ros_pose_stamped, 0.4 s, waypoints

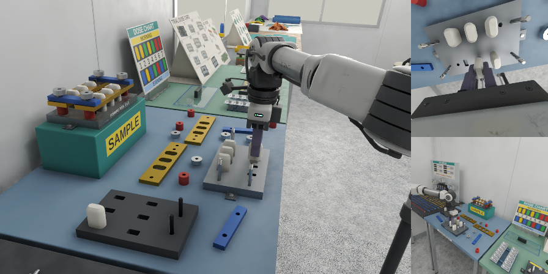R 578 -20 69, 0 0 -100, -8 -100 0, 18. Base. Camera 596 683 429, 13 -89 -44, -99 -16 4
pose: {position: {x: 0.5778, y: -0.0201, z: 0.0686}, orientation: {x: 0.999, y: -0.039, z: 0.002, w: 0.001}}
gripper: {position: 0.0180}
base: {forward: 0.0000, left: 0.0000, turn_left: 0.000}

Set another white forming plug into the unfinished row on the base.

pose: {position: {x: 0.5779, y: -0.0198, z: 0.0631}, orientation: {x: 0.999, y: -0.039, z: 0.003, w: 0.001}}
gripper: {position: 0.0000}
base: {forward: -0.0003, left: -0.0002, turn_left: 0.000}
